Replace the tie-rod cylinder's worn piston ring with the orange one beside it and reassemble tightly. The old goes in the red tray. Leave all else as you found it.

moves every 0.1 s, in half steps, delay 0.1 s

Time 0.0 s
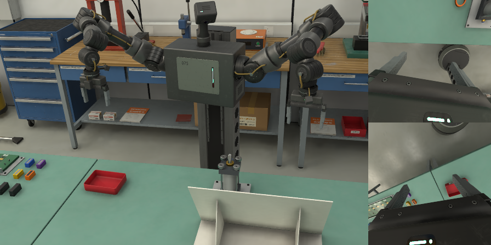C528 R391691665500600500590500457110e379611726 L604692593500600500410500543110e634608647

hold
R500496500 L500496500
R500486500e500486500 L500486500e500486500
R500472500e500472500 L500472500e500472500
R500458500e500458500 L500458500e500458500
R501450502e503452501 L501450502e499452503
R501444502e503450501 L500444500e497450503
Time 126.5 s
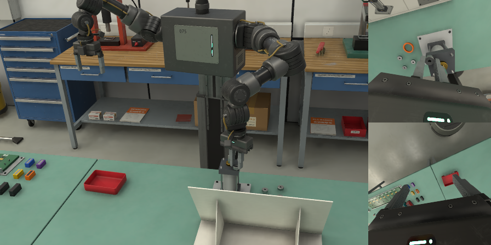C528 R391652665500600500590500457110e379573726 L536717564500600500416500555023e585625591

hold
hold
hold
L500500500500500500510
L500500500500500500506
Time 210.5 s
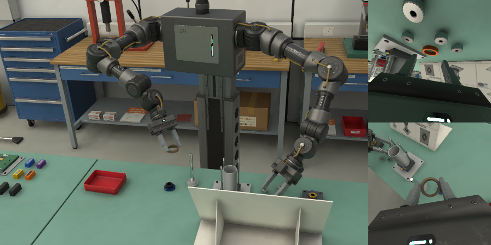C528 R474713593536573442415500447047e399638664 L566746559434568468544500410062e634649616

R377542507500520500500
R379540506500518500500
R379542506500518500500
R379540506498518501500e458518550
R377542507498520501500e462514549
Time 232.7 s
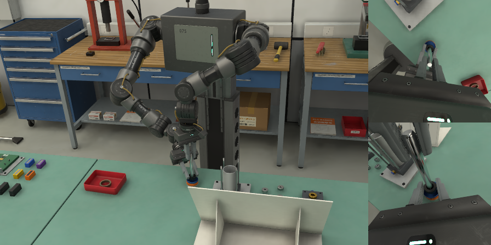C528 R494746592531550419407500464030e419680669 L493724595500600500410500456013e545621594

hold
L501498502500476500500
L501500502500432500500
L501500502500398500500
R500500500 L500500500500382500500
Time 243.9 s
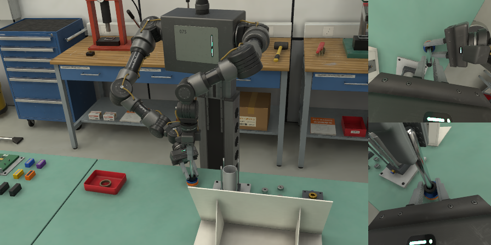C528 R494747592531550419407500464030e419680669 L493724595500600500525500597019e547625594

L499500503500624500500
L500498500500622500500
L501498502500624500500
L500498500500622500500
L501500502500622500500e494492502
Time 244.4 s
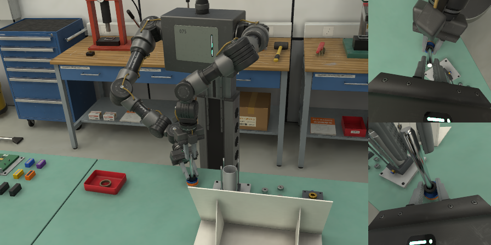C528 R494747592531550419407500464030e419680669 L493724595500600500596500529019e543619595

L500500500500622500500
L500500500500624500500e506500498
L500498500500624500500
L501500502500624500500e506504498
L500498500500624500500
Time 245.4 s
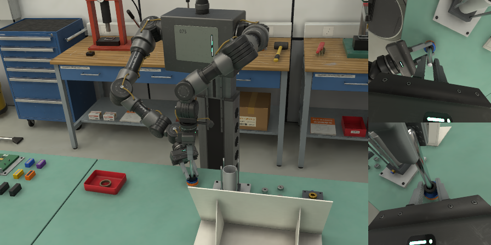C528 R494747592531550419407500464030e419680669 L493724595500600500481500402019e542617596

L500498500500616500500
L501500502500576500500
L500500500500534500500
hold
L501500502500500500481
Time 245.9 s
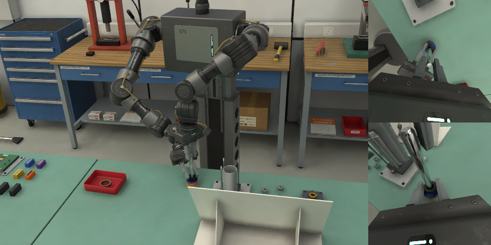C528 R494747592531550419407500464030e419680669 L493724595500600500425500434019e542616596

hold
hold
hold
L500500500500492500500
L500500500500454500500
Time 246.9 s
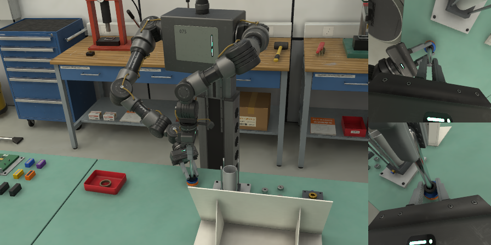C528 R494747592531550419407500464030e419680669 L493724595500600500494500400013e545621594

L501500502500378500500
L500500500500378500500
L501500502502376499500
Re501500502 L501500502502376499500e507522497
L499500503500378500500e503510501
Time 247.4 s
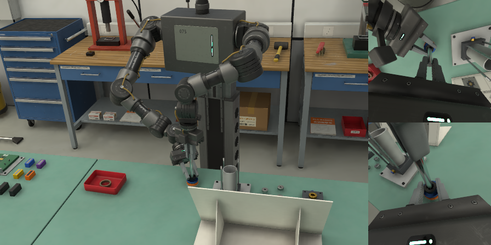C528 R494747592531550419407500464030e419680669 L493724595500600500583500444013e548628593

Re503498501 L499498503500378500500e500500500
L499498503502376499500e501502502
L501500502503378501500e502496499
L498500501503378501500
Re502498499 L500498500501378502500e500496500
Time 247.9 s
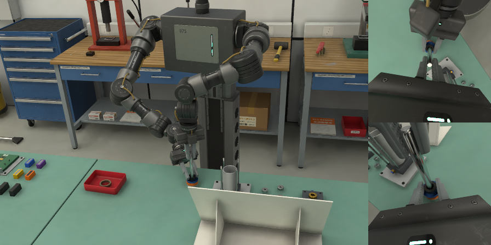C528 R494747593531550419407500464030e419680669 L493724595500600500595500532013e548630593

L501500502500376500500
Re501500497 L499498503501378502500e500496500
L499500503501376502500e502498499
L498500501501376502500
L499500503503376501500e502500499
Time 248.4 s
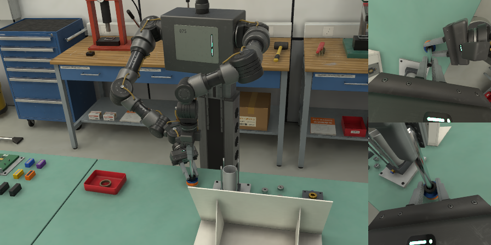C528 R494747592531550419407500464030e419680669 L493724595500600499512501599013e548629593

L500500500501378502500
L500500500501378502500
L500500500500384500500e506520499
L500500500501424502500
L499498503500466500500
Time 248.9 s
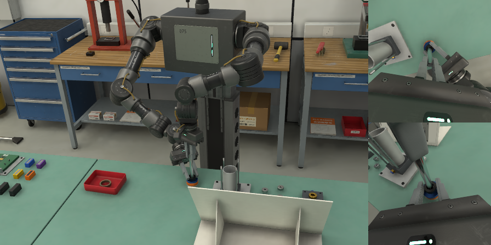C528 R494747592531550419407500464030e419680668 L493724595500600500423500564013e549632593

R501500502
hold
hold
L500500500
L500500500501500502510
L500500500501500502506
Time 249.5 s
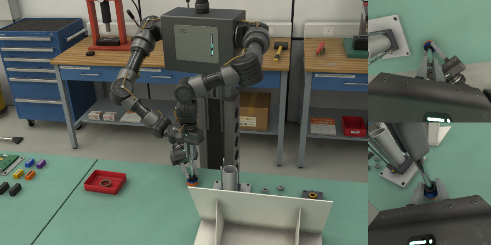C528 R494747592531550419407500464030e419680669 L493724595500600499419501559013e549633593

hold
hold
L500498500500506500500
L500498500500544500500
L500500500500588500500
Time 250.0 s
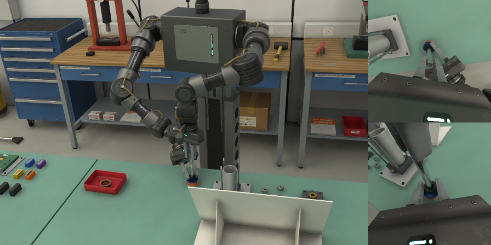C528 R494747592531550419407500464030e419680669 L493724595500600500420500559019e549633593

L501500502500616500500
L501500502500622500500e492470501
L500498500500624500500
L500498500500622500500
L500500500499622498500
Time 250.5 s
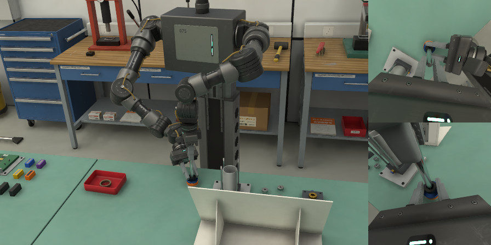C528 R494747592531550419407500464030e419680669 L493724595500600500484500599019e548627593

L500500500500624500500e487472505
L500500500500624500500
L500498500500622500500
L500498500500622500500
L500500500500622500500e483472507
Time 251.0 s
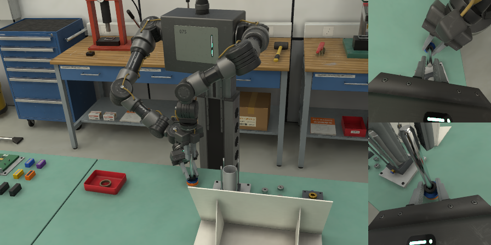C528 R494747592531550419407500464030e419680668 L493724595500600500577500564019e545621594

L500500500500624500500e487480505
L500500500500622500500
L503502501500622500500e502502499
L502498499500624500500
L500498500500624500500e502504499
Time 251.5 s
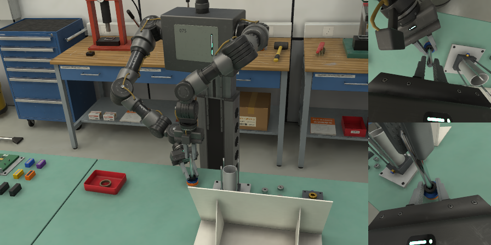C528 R494747592531550419407500464030e419680669 L493724595500600500591500459019e542617596

L500498500500624500500
L498500501500622500500e504504498
L500500500500624500500
L500500500500622500500e504504498
L500498500500622500500
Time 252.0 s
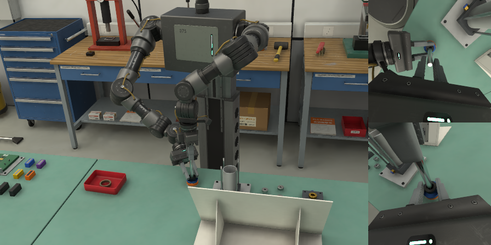C528 R494747592531550419407500464030e419680669 L493724595500600500511500401019e542617596

L501500502500622500500e504504498
L500500500500624500500
L501502502502624499500e506502498
L500498500502616499500e502500499
L500500500500576500500
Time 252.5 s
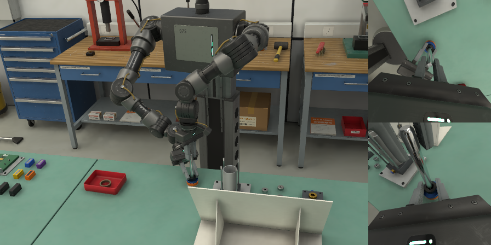C528 R494747592531550419407500464030e419680669 L493724595500600500421500439019e542617596

L499500498500534500500
L500500500
L500500500500500500481
hold
hold
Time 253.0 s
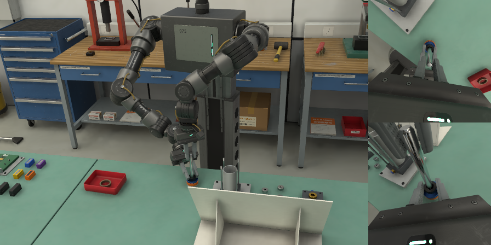C528 R494747592531550419407500464030e419680669 L493724595500600500405500470015e542617596

hold
L500500500500492500500
L500500500500454500500
L500500500500412500500
L500500500500384500500
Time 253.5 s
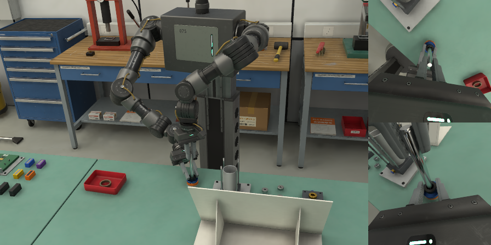C528 R494747593531550419407500464030e419680669 L493724595500600500412500453013e543618595

L500500500500376500500
L500500500500376500500
L500500500500376500500
L501500502500376500500
L501500502500378500500
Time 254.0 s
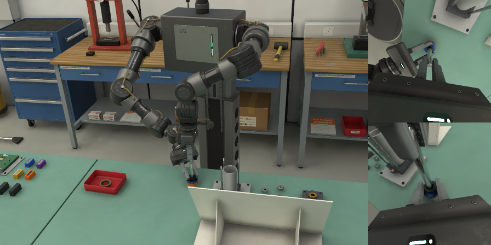C528 R494747592531550419407500464030e419680669 L493724595500600500494500400013e546625594

L501500502500378500500e507520497
L499500503500378500500
L498500501500376500500e503508501
L499500503500376500500e500506500
L498500501501378502500e504504498
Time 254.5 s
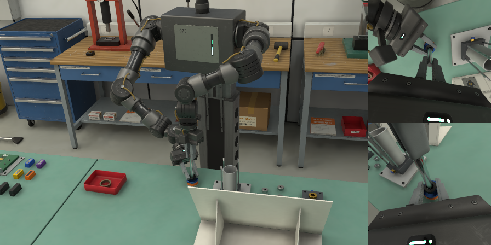C528 R495747593531550419407500464030e419680669 L493724595500600500582500443013e548630593

Re503500501 L498500501501376502500e502498499
L500500500501376502500
L501500502500378500500e497496499
L499500503500378500500
Re500500500 L498500501500376500500e500496500
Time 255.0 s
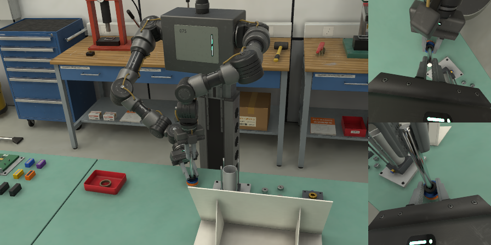C528 R494747592531550419407500464030e419680669 L494724595500600500591500541013e549630593

R500500500e498500501 L499500503501374502500e502500499
Re499504503 L500500500501378502500e502500499
Re501504502 L500500500501378502500e502500499
L500500500500376500500
L500500500500376500500e497496499
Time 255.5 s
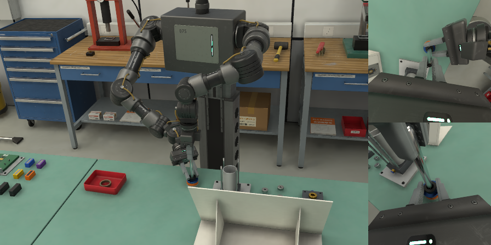C528 R495747592532550419407500463030e419680669 L493724595500600500513500599013e549630593

L501500502500376500500
Re502500499 L501500502500374500500e502506499
L501500502501382502500
L500500500503422501500
L500500500503466501500
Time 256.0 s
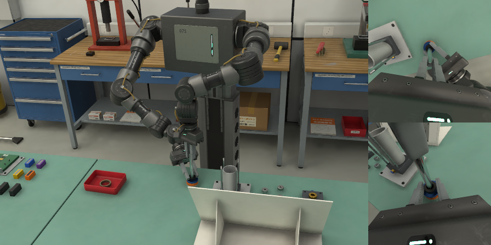C528 R494747592532550419407500464030e419680669 L493724595500600499429501570013e549632593

hold
L499500503500498500500
hold
L498500501500498500500
L500500500
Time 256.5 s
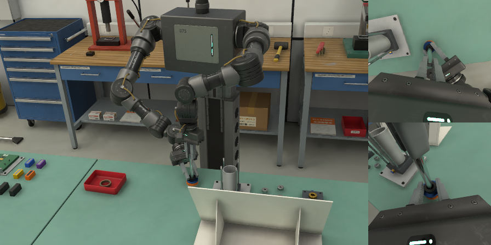C528 R494747592532550419407500464030e419680669 L493724595500600500419500559013e549633593

R500500500500502500528
hold
hold
hold
hold
hold
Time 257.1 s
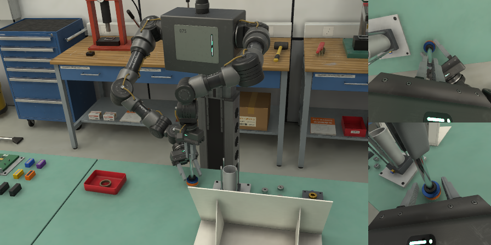C528 R494747592531550419407500464058e419680669 L493724595500600500419500558013e549633593

R499494507
R493486518
R485470537
R477454558
R471440571 L498492501e498486501
R468438579 L498476501500502500500e497466499
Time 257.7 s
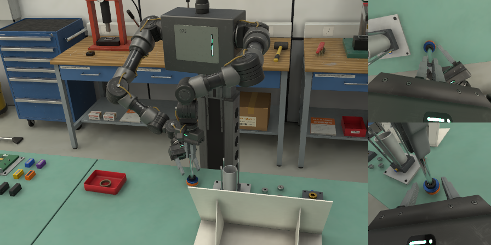C528 R492742599531550419407500464058e413678671 L493724595500600500419500558013e549633593

R471438575 L502448499500510500500e504440498
R474444572 L506418498500524500500e510414502
R480452556 L514392492500534500500e518396506
R487470540 L527386486500540500500e534398507
R493480520 L538390477498540501500e549408507
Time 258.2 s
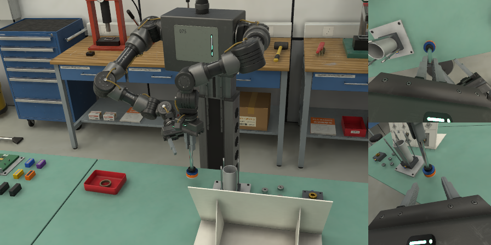C528 R486729615531550419407500464058e400672676 L494713594500600500425500566013e551618593

L552402469498540501500e557416511
R501498502 L564412462500540500500e561418515
L574420455500540500500e571424518
L582430452500540500500
L587436450497538499500
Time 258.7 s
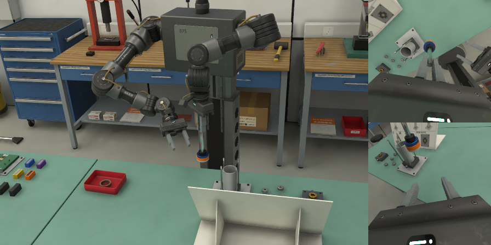C528 R484726619531550419407500464058e398672677 L507688587500600501454499589013e565597596

L587450450499538498500
L583464450500540500500
L568490460500540500500
L548518471498540501500
L526542485500532500500
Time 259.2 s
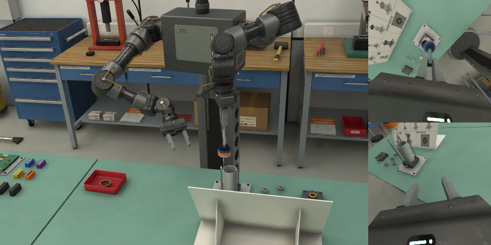C528 R484726619531550419407500464058e398672677 L527677575500600500486500599013e582591599

L510554493500520500500
L502550499
L499538503
L499520503
L499510503
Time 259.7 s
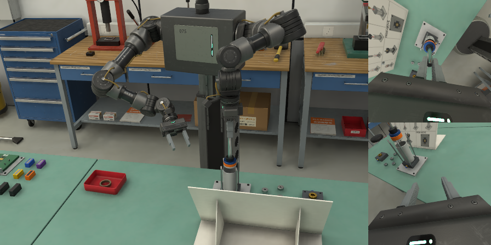C528 R484726618531550419407500464058e398672677 L531689573500600500501500600013e584597597

hold
hold
L500498500
hold
hold
L501508502
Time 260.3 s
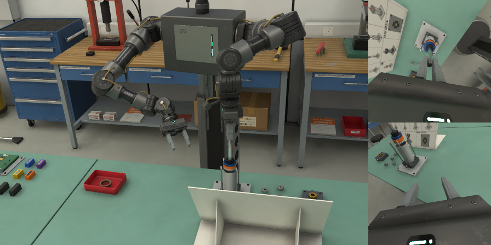C528 R484726619531550419407500464058e398672677 L531690573499600500501500600013e583599596

L501522502
L501536502
L500540500
L500544500
L500542500
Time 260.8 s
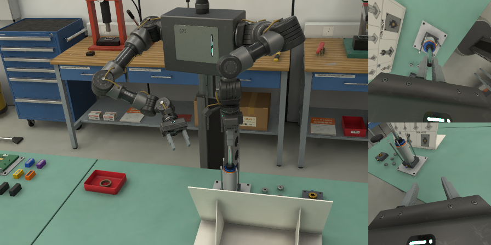C528 R484726619531550419407500464058e398672677 L531698573500600500501500600013e583603595

L501542502
L501542502
L499542503
L501542502
L500532500
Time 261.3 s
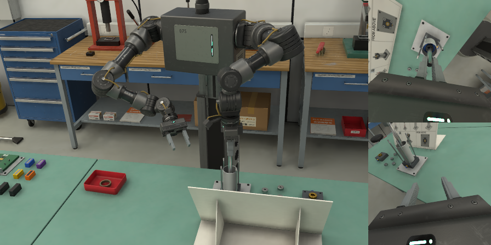C528 R484726619531550419407500464058e398672677 L531709573500600500501500600013e582610593

L500524500e490508498
L498510501e493504499
L499504503e496500500
L499500503
hold
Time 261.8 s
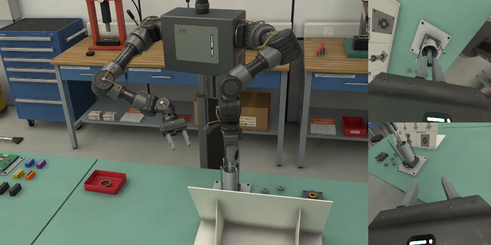C528 R484726619531550419407500464058e398672677 L531714573500600500501500600013e581613592

hold
L500500500500500500510
L500500500500500500506
hold
hold
hold
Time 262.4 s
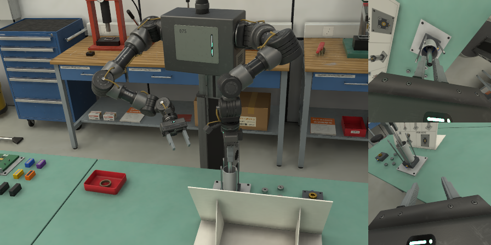C528 R484726619531550419407500464058e398672677 L531714573499600500501500600019e580613592

hold
L501496502
L501484502
L500468500
L500452500500504500500
L504442498499512498540
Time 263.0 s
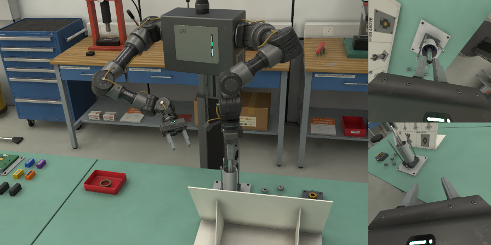C528 R484726619531550419407500464058e398672677 L531710573499600500501500600019e581612592

L516452497499528498540
L534470494500542500540e534490507
L561504489502550499540e557510506
L582530483502552499540e563524506
L595550479500552500533e570540507
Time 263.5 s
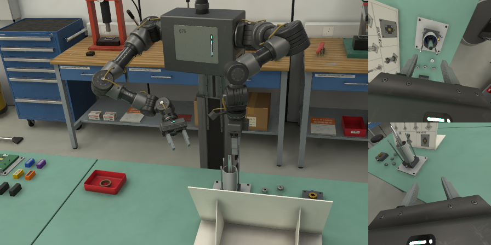C528 R484726619531549419407500464058e398672677 L539703572500600500530500595066e588607594

L599556477500552500500e578550510
L601558481500552500500e575554514
L599556482500552500500e568546517
L598556480498552501500e565548520
L598556480498552501500e559544521
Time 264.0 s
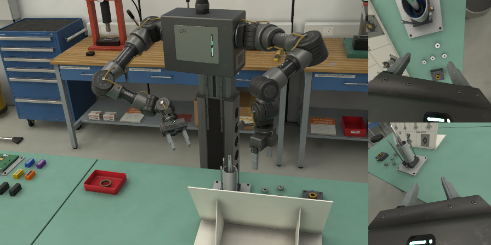C528 R484726619531550419407500464058e398672677 L560715567500600501564500577092e605618597

L598556480500552500500e557546521
L597556478499552498500e547544519
L600558479499554498500e538538518
L597556478498554501500e533532521
L598556480498554501500e531534517
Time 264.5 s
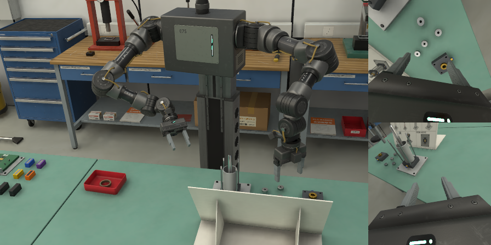C528 R484726619531550419407500464058e398672677 L584729562500600501591500542092e617628602

L594556482498552501500
L581552485500552500500e512538508
L564548486500552500500
L537536491499552498500
L517524495497550499500
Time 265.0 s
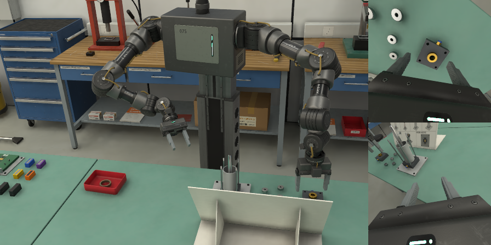C528 R484726619531550419407500464058e398672677 L606744557500600501600500494092e621637605

L504512500498534501500e503514501
L501506502
hold
L500502500
hold
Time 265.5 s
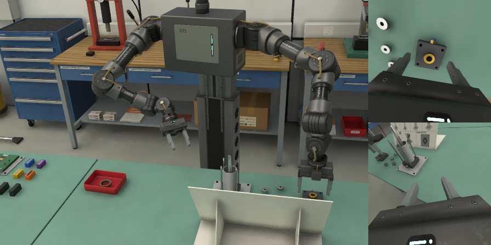C528 R484726619531550419407500464058e398672677 L607746557500600500597500475092e621639605

hold
hold
L500510500
L500522500
L498536501
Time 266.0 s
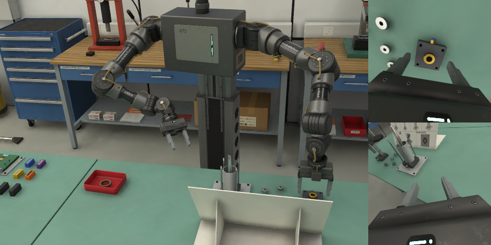C528 R484726619531550419407500464058e398672677 L607748557500600500597500476092e621640605

L497540499
L500534500499500498500
L500520500
L500510500
L500506500
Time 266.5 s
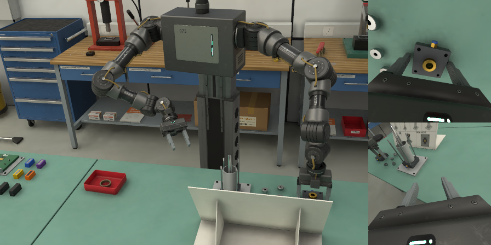C528 R484726619531550419407500464058e398672677 L607755557500600500597500476092e618645604

hold
hold
hold
L500500500500500500460
L500500500500500500460
L500500500500500500460
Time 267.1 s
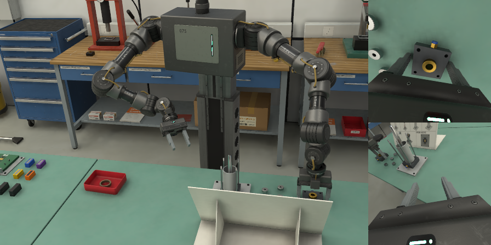C528 R484726619531550419407500464058e398672677 L607756557500600500597500476083e617646604

L500498500500500500460
L500498500500500500490
L500498500500500500490
L500498500500500500490
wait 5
L498498501
hold
hold
L498482501
L496464502
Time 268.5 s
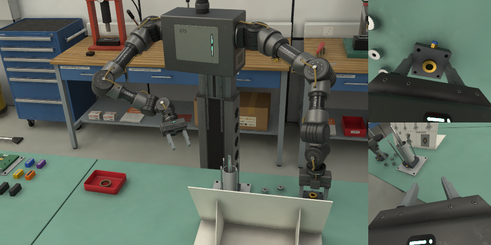C528 R484726619531550419407500464058e398672677 L607756557500600500597500475074e617646604

L482438503
L461420510
L433416516
L415422519
L402430520
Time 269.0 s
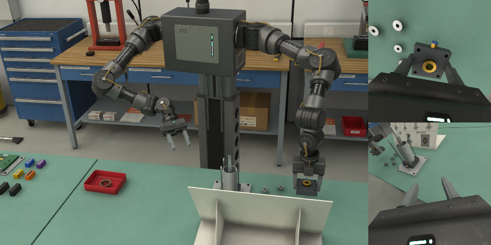C528 R484726619531550419407500464058e398672677 L598740559500600500597500476074e621637605

L400434521
L398434522
L399434523e463466479
L399434523e456464478
L399436523e449466476
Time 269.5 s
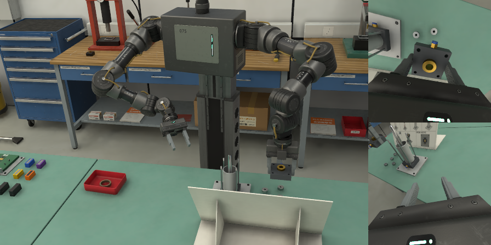C528 R484726619531550419407500464058e398672677 L575725564500600500597500476074e616630601

L400436521e447466477
L400434521e436452477
L400436521e430446480
L401436523e423438483
L403438522e420444486
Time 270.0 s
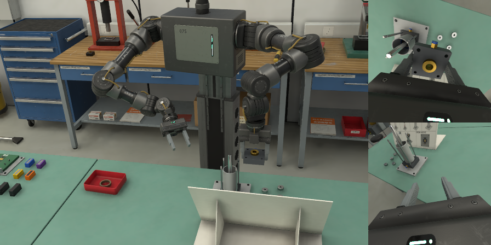C528 R484726619531550419407500464058e398672677 L551710569500600500597500476074e602620596

L408444519e426454490
L423468518
L440490512
L466510508500498500500
L484514503
